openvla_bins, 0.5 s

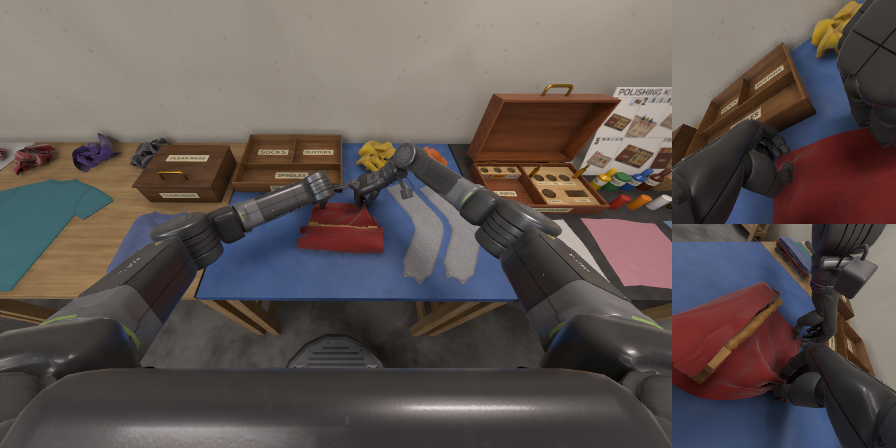R 99 -67 769, 0 51 86, -100 -1 1, 0, tips 17 44 125, 21 57 125, 3 50 127, -12 47 122, -27 48 110. L -51 -68 792, 0 57 82, 20 81 -56, 17, tips 16 -40 120, 21 -70 124, 4 -72 124, -12 -73 122, -27 -75 110. Base. Head 0 54. Camera 623, 0 -57 -82

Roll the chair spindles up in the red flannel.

128 128 128 128 128 128 0 128 128 128 128 128 128 128 128 128 128 128 128 128 128 128 128 128 128 128 128 128 67 128 135 130 128 126 129 128 128 128 128 131 128 128 131 128 128 128 128 128 128
